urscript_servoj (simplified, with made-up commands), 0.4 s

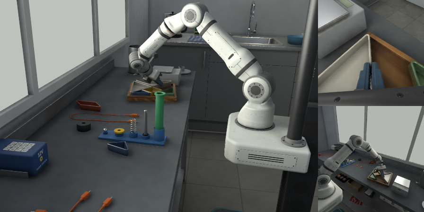R joints 15 43 91 130 -71 134, 549 -300 52, -38 -64 -66, -85 52 -2, 3. Torso joints 444. Base. Camera 151 1356 546, 22 -91 -34, -97 -24 2
servoj([0.2669, 0.7534, 1.5841, 2.2768, -1.2452, 2.3393])
rq_move(247)
set_torso([0.444])
set_base([0.000, 0.000, 0.0000])

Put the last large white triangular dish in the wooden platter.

servoj([0.2655, 0.7722, 1.5660, 2.2752, -1.2442, 2.3438])
rq_move(254)
